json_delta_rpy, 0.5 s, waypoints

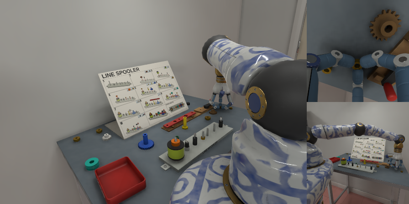R 200 -625 807, 1 0 -100, 92 -40 1, 11, tips 0 -14 131, 11 6 131, -12 7 131. Base. Camera 131 288 1185, 43 -83 -35, -90 -43 -8

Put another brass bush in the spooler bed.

{"arm": {"position": {"x": 0.0, "y": 80.2, "z": 38.2}, "rotation": {"roll": 0.0, "pitch": 0.0, "yaw": 17.5}, "grip": 0.00, "thumb": {"thumb_x": 0.0, "thumb_y": 2.1, "thumb_z": -1.2}, "index": {"index_x": -3.0, "index_y": -2.0, "index_z": -2.0}, "middle": {"middle_x": 3.0, "middle_y": -1.9, "middle_z": -1.9}}, "base": {"forward": -0.1, "left": 0.0, "turn_left": 0.0}}
